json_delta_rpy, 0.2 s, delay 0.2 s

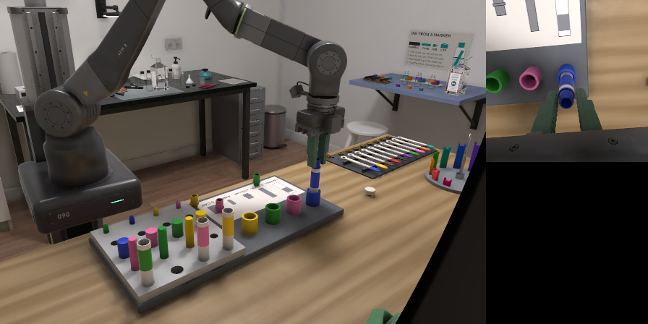R 496 433 133, 0 0 -100, -6 100 0, 23. Camera 1061 -174 464, -75 53 -39, 57 82 1

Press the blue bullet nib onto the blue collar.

{"arm": {"position": {"x": 0.0, "y": -0.5, "z": 0.2}, "grip": 0.45}}
